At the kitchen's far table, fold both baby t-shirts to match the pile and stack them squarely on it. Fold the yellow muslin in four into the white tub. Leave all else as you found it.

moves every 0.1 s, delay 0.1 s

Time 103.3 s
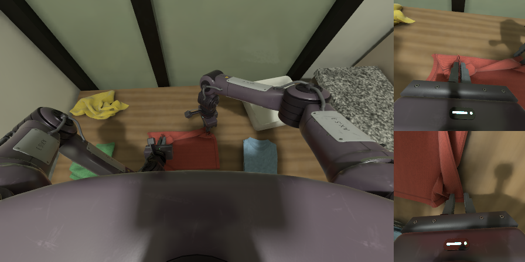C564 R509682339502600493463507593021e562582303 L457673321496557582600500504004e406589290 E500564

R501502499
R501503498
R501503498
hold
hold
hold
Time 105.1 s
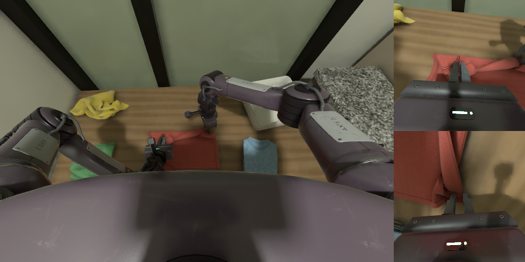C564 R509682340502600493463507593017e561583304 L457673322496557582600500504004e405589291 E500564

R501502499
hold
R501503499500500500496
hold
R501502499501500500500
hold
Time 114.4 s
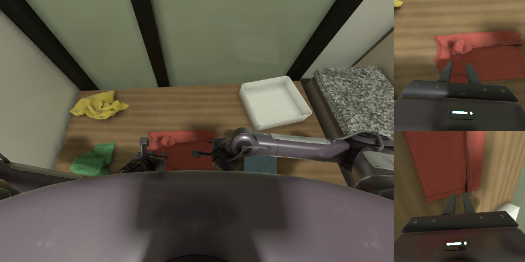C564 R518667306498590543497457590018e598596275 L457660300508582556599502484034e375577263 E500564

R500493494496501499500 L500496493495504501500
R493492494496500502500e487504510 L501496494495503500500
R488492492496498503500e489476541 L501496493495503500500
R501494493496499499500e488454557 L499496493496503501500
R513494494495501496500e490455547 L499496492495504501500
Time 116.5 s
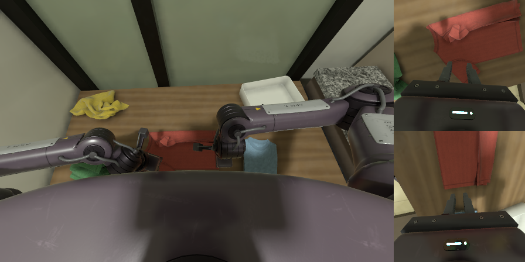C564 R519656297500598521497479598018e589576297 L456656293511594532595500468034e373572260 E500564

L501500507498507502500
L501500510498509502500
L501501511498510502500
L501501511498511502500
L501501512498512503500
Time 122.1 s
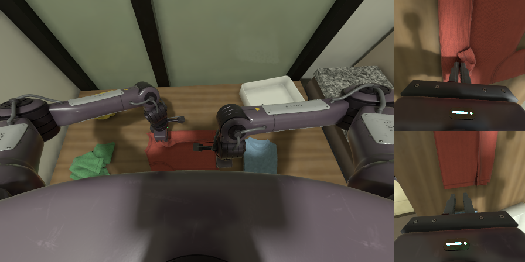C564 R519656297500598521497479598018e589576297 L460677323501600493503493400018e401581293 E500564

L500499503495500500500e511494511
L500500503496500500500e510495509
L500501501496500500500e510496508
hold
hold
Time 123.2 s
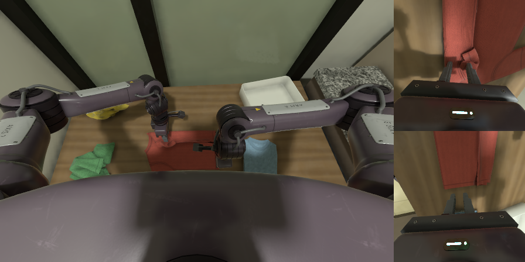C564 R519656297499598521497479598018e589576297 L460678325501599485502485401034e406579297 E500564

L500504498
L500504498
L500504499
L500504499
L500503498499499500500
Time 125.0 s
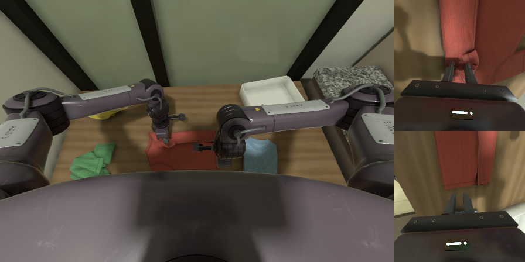C564 R519656297499598521497479598018e589576297 L460681323500599485504485401020e406580296 E500564

L499501496500501500490
L499501496500501500493
L500501496500500500494
L500502496
hold
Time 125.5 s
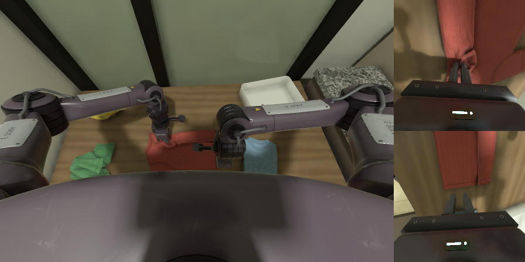C564 R519656297499598521497479598018e589576297 L460681322501599485503485401006e405581296 E500564

hold
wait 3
L498497497503500500500
L498492496507500500500
L499487496509500500490
L498484497510500501500
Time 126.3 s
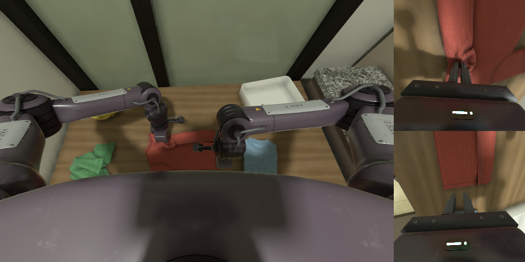C564 R519656297499598521497479598018e589576297 L460678321501600493503493400005e400579293 E500564

L498483498511500501500
L499484497511500500500
L499486497510500500500
L499489498508500501500
L500493499505500501500
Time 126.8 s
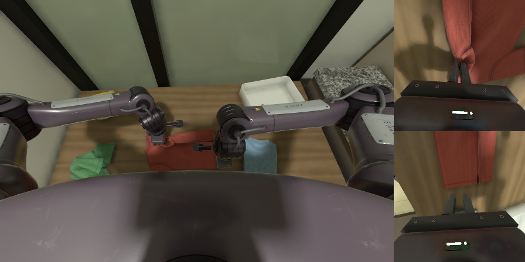C564 R519656297500598521497479598018e589576297 L459671320500599511503511401005e394576290 E500564

hold
hold
hold
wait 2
L500503499498500499500
L501507500496500499500
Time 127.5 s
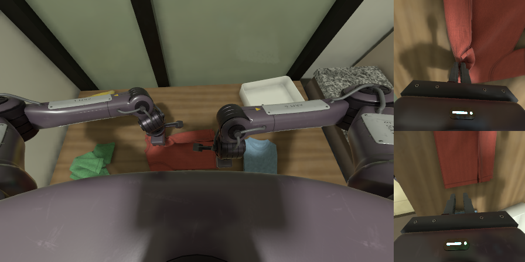C564 R519656297500598521497479598018e589576297 L459670320499599513503513401005e393576289 E500564

L501509501494500500500
L502510501493500500500
L502511502493500500500
L502511502493500500500
L502511501493500499500
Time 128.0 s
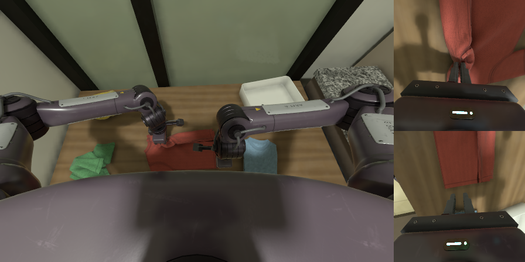C564 R519656297500598521497479598018e589576297 L459675321500600502503502400005e397578291 E500564

L501510501494500499500
L501509501494500500500
L501507500495500500500
L501504499
L500501499499500500500
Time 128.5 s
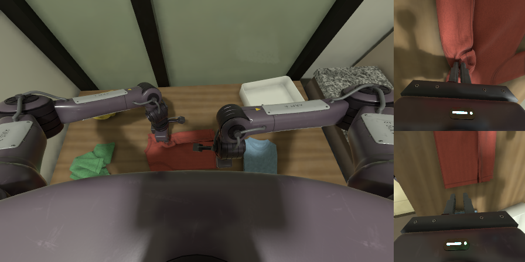C564 R519656297499598521497479598018e589576297 L460681322501599490503490401005e403581294 E500564

hold
L500501499
L500501498500500500510
L500501499500500500507
L500501501500500500513
L500501502
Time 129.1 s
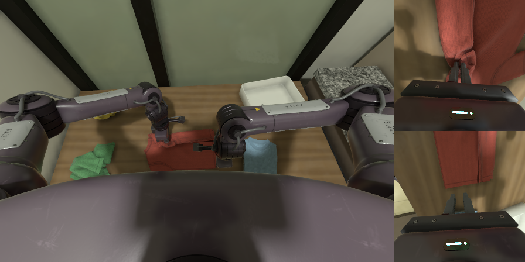C564 R519656297499598521497479598018e589576297 L460681323501599489503489401005e403581294 E500564

L499500503501500500519
L499500502
L500500502500500500516
L500500502
L500499502500500500506
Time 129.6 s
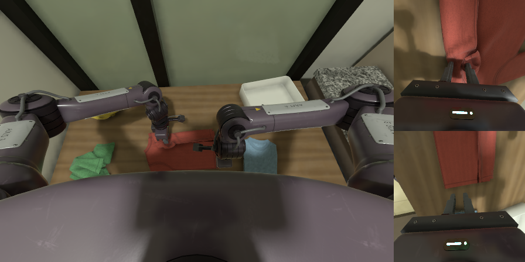C564 R519656297500598521497479598018e589576297 L460681324501599489503489401030e404581295 E500564

L501499503
L501499503501500500506
L500499502e503497504
L500500502
L500499502
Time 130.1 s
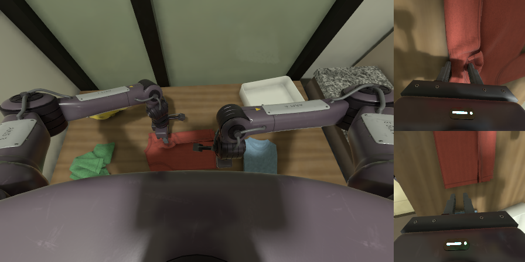C564 R519656297500598521497479598018e589576297 L460681326501599489503489401042e405580296 E500564

hold
hold
L500500499
L500498499
L500492499501500501500
L499487499502500501500
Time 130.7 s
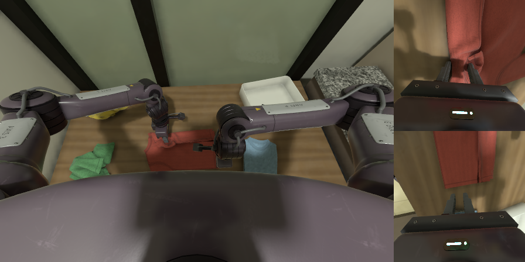C564 R519656297500598521497479598018e589576297 L460681326501599490503490401042e405579296 E500564

L499484498503500500500
L499484499503500500500
L500485499502500501500
L500489499
L500495499501500500500
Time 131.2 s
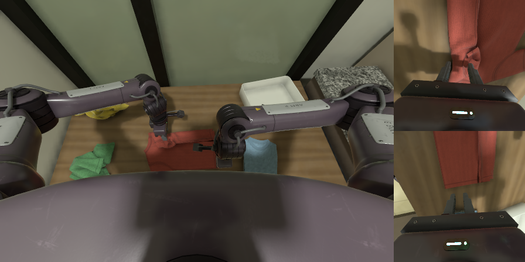C564 R519656297500598521497479598018e589576297 L460672326500600494503494400042e401576295 E500564

hold
hold
L500500499498500500460
L501500500496500500460e508495507
L501500501495500500460e511493510
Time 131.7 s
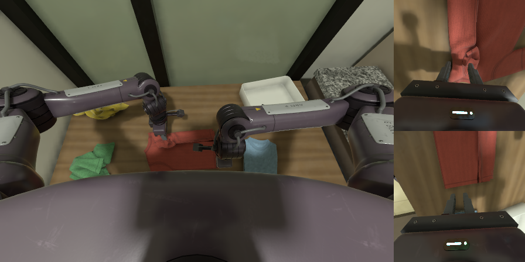C564 R519656297500598521497479598018e589576297 L460672326500600494503494400042e401576295 E500564

L501501502494500500500e512496509
L501504501494500500469
L501505500494500500500
L500506498493500500500e514501507
L501506498493500499500e515499508
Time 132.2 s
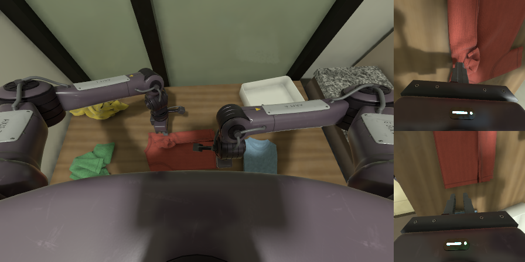C564 R519656297500598521497479598018e589576297 L460674327500598481503481402000e408575300 E500564

L501507499495500499500e514499507
L500509499497500500500e513500506
L500511499e511500505
L500511499500500500500e510499505
L500507499e507499503
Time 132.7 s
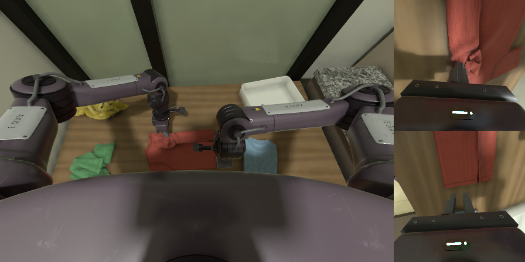C564 R519656297500598521497479598018e589576297 L460679327501597474503474403000e413574302 E500564

hold
hold
hold
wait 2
L500500498
L500501498
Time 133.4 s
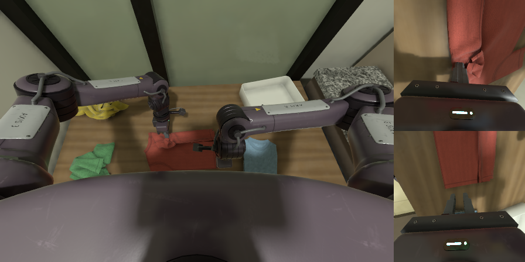C564 R519656297499598521497479598018e589576297 L460681327501597474503474403000e414574303 E500564

hold
L500501498
L500501498
L500502498
hold
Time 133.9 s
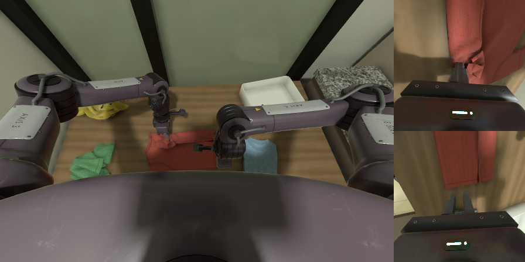C564 R519656297499598521497479598018e589576297 L460682327501597474503474403000e414574303 E500564

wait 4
L500501499
L500501501
L500501503
L500501505
L500501506
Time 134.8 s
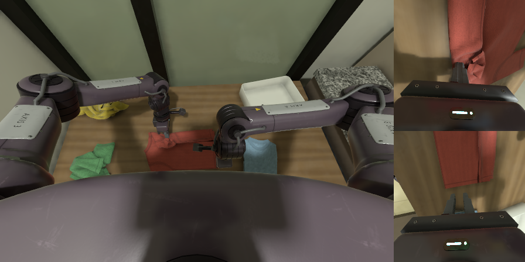C564 R519656297499598521497479598018e589576297 L460682328501597474503474404000e415574303 E500564

L500502505
L500502505
L500501505
L499501504
L499501502
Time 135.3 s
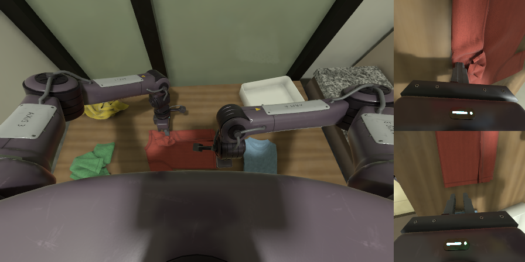C564 R519656297499598521497479598018e589576297 L460682331501597474503474404000e418575304 E500564

hold
hold
L500501499501500500510
L500501497503500500500
L500501495505500500519
L500501493507500500500
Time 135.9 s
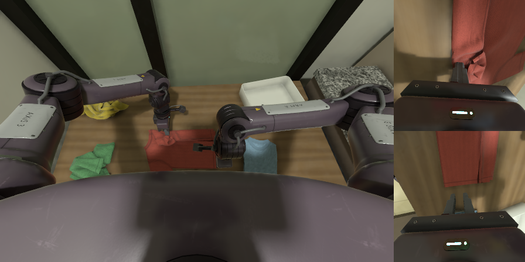C564 R519656297499598521497479598018e589576297 L460682331501597476503476403000e416574304 E500564

L500501492508500500527
L500501493507500500500
L499501494505500500516
L500501494504500501500
L500501495503500501509
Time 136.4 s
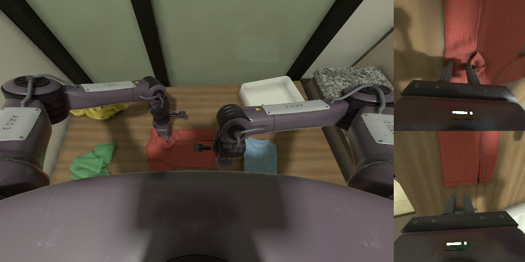C564 R519656297499598521497479598018e589576297 L460682328501599488503488401035e408574301 E500564

L500501494503500500500
L499501494502500500509
L499500493501500500500
L500501494501500500509
L500501493501500500500
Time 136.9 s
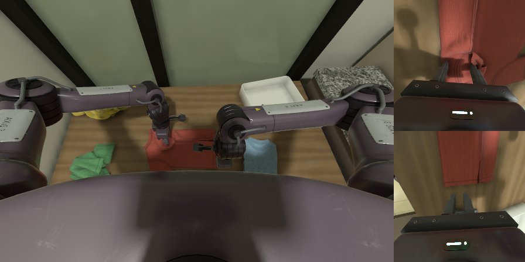C564 R519656297499598521497479598018e589576297 L461682325500600492503492400059e405574299 E500564

L500501494501500500509
L500501493501500500500
L500501494501500500509
L500500494
L500500494500500500509
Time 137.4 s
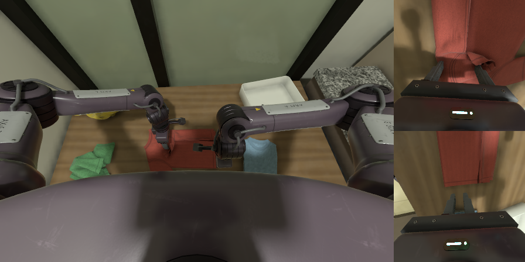C564 R519656297499598521497479598018e589576297 L461682323500600495503495400079e404574298 E500564

L500501494
L500501494501500500508
L500500493
L500500493500500500509
L501500494
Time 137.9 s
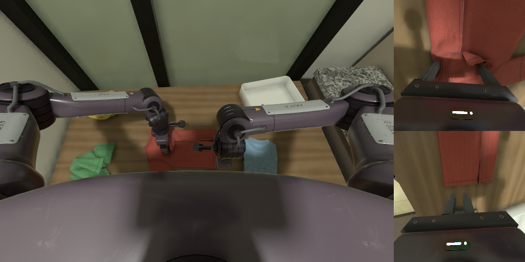C564 R519656297499598521497479598018e589576297 L461682320500600496503496400102e402574297 E500564

L501500495
L500501496
hold
hold
hold
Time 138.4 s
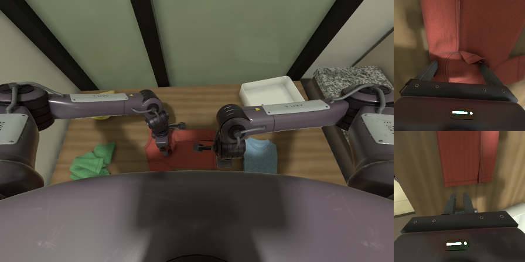C564 R519656297499598521497479598018e589576297 L461682318500600497503497400105e402574296 E500564

hold
R500502498498500500504 L500490497500499500490
R500505497497500500500e501497501 L500480496501498500490
R500507496497500500500e501494503 L500476495502497500490
R499508496497500500500e500495503 L500477492502497501500
R499508496496500500500e500497502 L500480486502495501500
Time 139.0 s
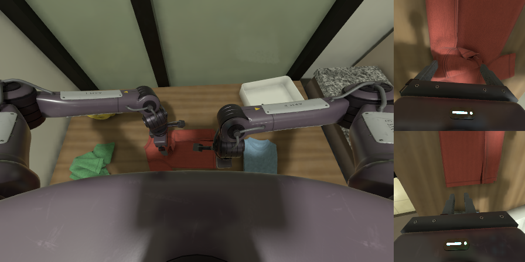C564 R519659296500599517497483599022e589575297 L461674317500600499506499400103e399571295 E500564

R500507496496500500500e500496502 L500482480501492500460
R500507497496500500500e500496502 L500484472500491500460
R499507497496500500500e499495503 L501486466500491500460
R500508497496500500500e498496503 L500489462500490500460
R500508497496500500500e498496503 L500492462499490500469
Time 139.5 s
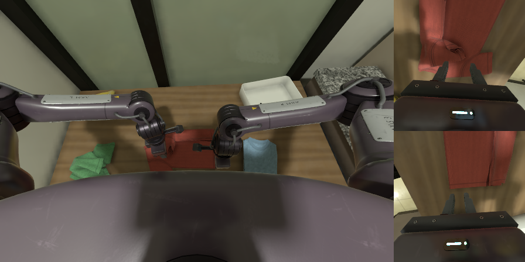C564 R518664295500600508497492600022e588572299 L461664301500600500524500403038e392569291 E500564

R499508496496500500500 L501497464499490500500
R499508496497500500500 L501501468500489500500
R499509496497500500500 L502506471500489501500
R500508496497500500500 L504510474500490500500
R500508495498500500500 L505512478500491500500
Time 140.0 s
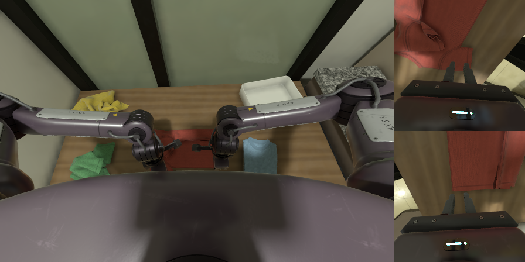C564 R518668293500600501497499600022e587574299 L462666284500600500543500410021e392574289 E500564

R500507496498500500500 L504511481500492500500
R500503497 L503507488500495500500
hold
R500500499
hold
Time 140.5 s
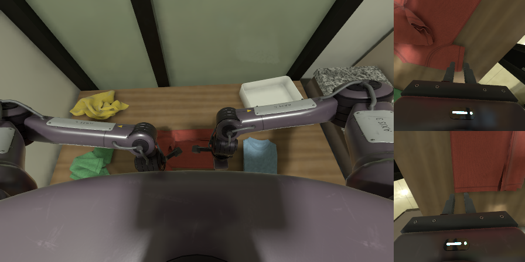C564 R518670292500600500497500600022e586575299 L463669279500600500550500413021e393578288 E500564

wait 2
R500499499
hold
R499499500
hold
R500499499
hold
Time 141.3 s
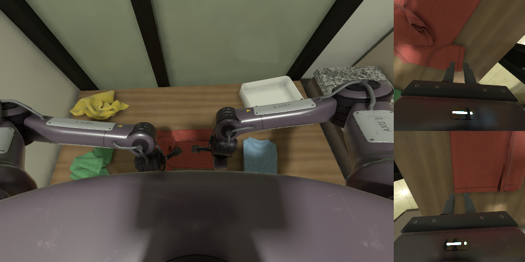C564 R517670292500600500497500600022e586575299 L463669279500600500550500413021e393578288 E500564

R500501499 L499501498
R499505498502500500500 L497504497501500501500
R498508496503501500500 L496508496502500501500
R498509496503501500500 L496511495503500501500e500502499
R498510497503500500500 L495512495503500501500e500502498
R498511498503501500500 L496512496503500501500
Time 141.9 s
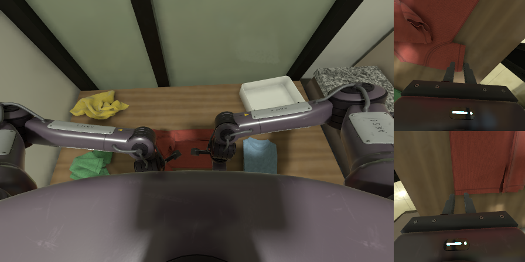C564 R516674292500600504498496600022e584578299 L461673277498600503550503413021e392579287 E500564

R499512499503501500500 L497512496502500501500
R499511499 L497512497502500501500
R500510499 L498511498
R500509499 L499510498
R500506499 L499507498
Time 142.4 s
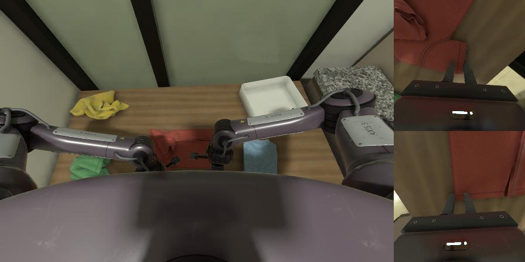C564 R516680291500600507499493600022e583581298 L459680276497600506550507413021e392581285 E500564

hold
hold
hold
R500500500 L501500499
R500502500 L501501499
R500503499 L500502499
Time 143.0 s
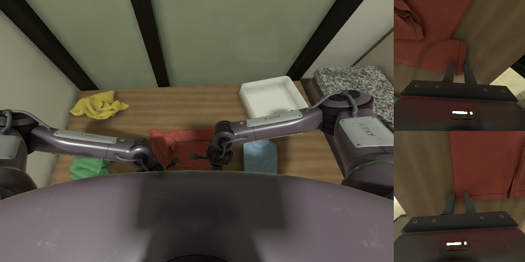C564 R516682292500600507499493600022e583582298 L459682276497600506550507413021e392582285 E500564

R501503499 L500503500
R501503499 L500503500
R500504499
L500503500
R501503499
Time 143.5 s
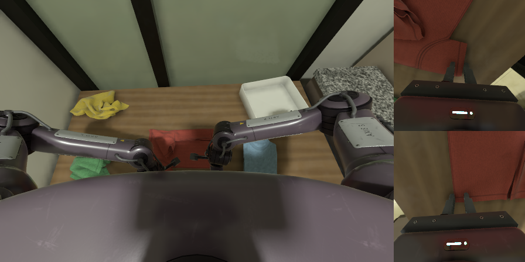C564 R515683292500600507498493600022e583582298 L459682276497600506549507413021e392582285 E500564

hold
hold
R501503499501500500495 L500502500500500501495
hold
R501502500500500500490 L499502500500500500490
L499502501500500500490
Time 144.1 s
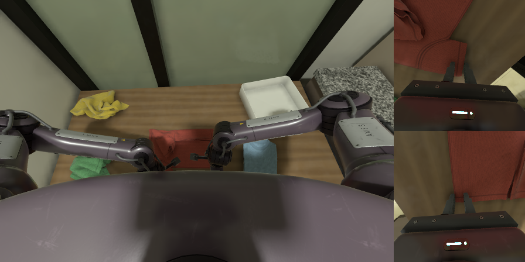C564 R516683292500600507498493600013e583582298 L459682276497600506549506413021e392582285 E500564

R500502501500501500496 L499502501501500500490
L499502501501500500495
R501502501500500500497 L499503501500500501494
L499502502
L499502502500499500494
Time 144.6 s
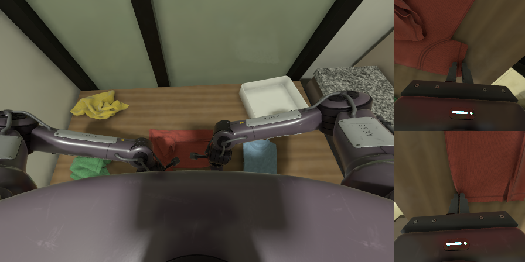C564 R515683293500600507499493600003e583582298 L458682277497600506549507413005e392582285 E500564

R501502501 L499502501
L499502500500500500495
hold
hold
hold
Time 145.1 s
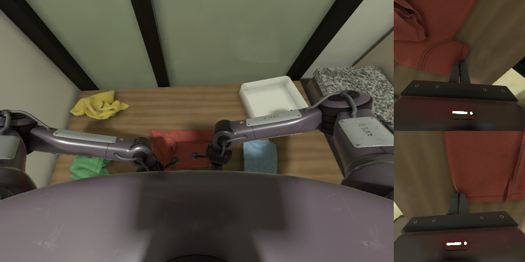C564 R515683293500600507499493600003e583582298 L458682277497600506549506413002e392582285 E500564

R501503500
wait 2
R501500500498500500500 L499496501499502501500
R501497501496500500500 L499489502497504500500
R501495501495500500500 L500484503496505500500
R500493501495500500500 L500481503495505500500
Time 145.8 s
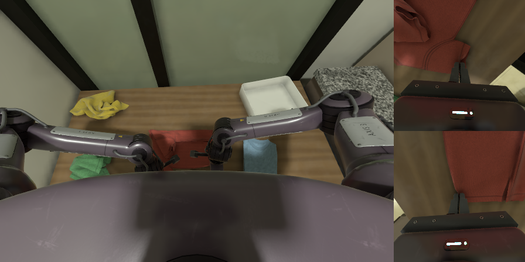C564 R516681293500600502499498600002e583581298 L458678278497600502545503411002e391579285 E500564

R500492501494500500500 L501480506495506500500
R500492502493500500500 L500480508494507499500
R501492504493500500500 L501480512494507499500
R500491506493500500500 L501480517494507499500e503484510
R501492507492500500500 L500481520493507500500e506479515
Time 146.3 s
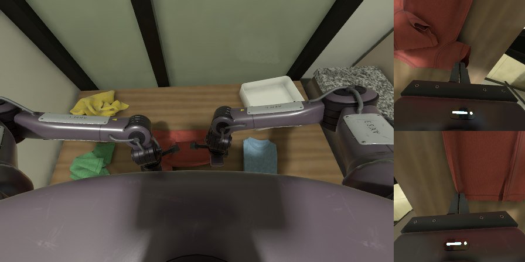C564 R516678295500600490499510600002e583579299 L458668283498600493534494406002e390574287 E500564

R500492508492500500500 L500482522493508500500e508477516
R501493509492500499500 L500484525493509499500e510475516
R501494510492500500500 L500486528493508499500e512476516
R500495510491500500500 L500490529493508499500e517480517
R501497510491500500500e486493508 L500493530493509499500e518482518
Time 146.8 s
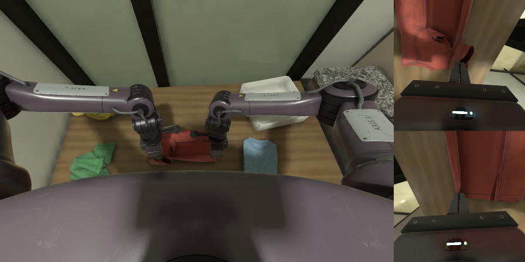C564 R516674301500596473499527596002e579576302 L458659299497598478518479404002e397559297 E500564

R500498510492500500500e485491509 L500496530493508499500e522483517
R500498510492500500500e484493508 L500499529494508499500e525487516
R501500509492500500500e483495507 L500502527494508499500
R501501509493500500500e481496507 L500505525494507500500
R500502508493500500500e479498506 L500508523495507500500
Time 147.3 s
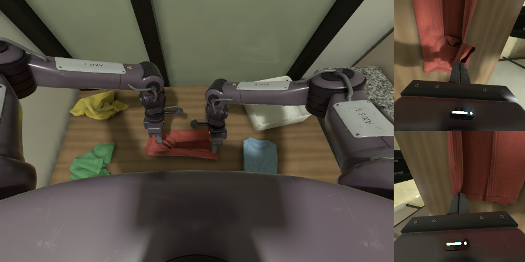C564 R516673307500591458499542591002e571572305 L458660315495594466503466406002e409554305 E500564

R500503507493500500500e479499505 L500509520495507499500
R501504505494500499500e479499504 L499510516495506499500
R501503504495500499500e479500503 L500511514496506500500
R500503503495500500500e479501502 L500511511496506500500
R500504502496500500500e480501502 L500510509497505500500
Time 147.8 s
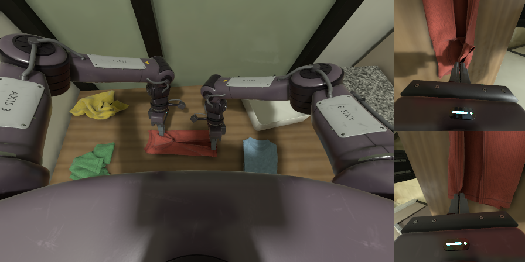C564 R516675310501586449499551586002e563572307 L458665324491591459492458409002e420557308 E500564

R501502501498500500500 L500506504
L500501500500501500500
hold
hold
R500500499
